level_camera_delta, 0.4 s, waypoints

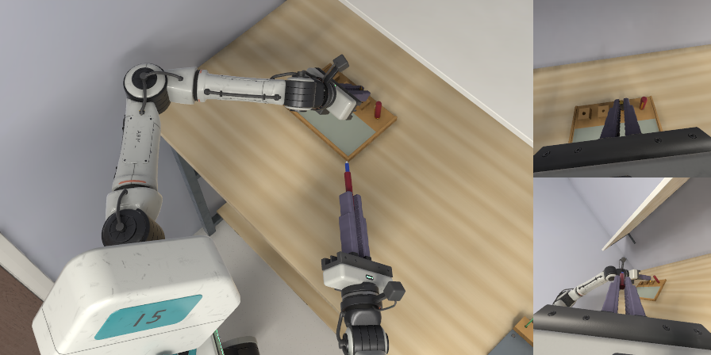R 61 1151 544, -4 0 100, 71 71 3, 12. L 109 1344 905, 53 72 46, 67 -2 -74, 9. Camera 1404, -7 89 46, 100 8 0

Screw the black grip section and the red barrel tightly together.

R500500500500500500489 L471465460462504495491
